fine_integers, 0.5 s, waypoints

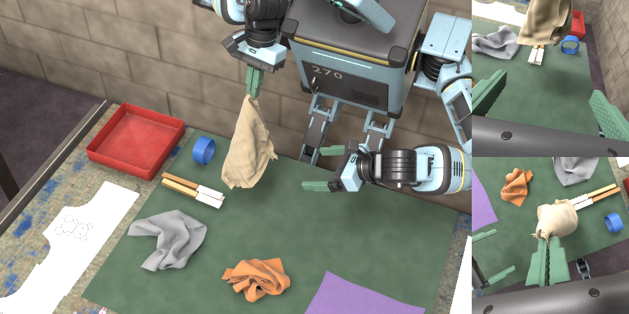R 542 -92 1279, 26 -3 -97, -19 -98 -2, 2. L 542 72 1094, -1 -88 -48, -100 1 1, 105. Base. Camera 1405 322 2158, -58 -31 -75, -44 90 -3
54191,-9247,127871,30974,-3006,4086,193,54161,7207,109351,15623,-15619,9185,10526,0,0,0

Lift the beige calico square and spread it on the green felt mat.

54342,-8792,128035,30390,-5482,3831,0,54326,7069,109898,15622,-15617,9203,10523,-5,-7,0
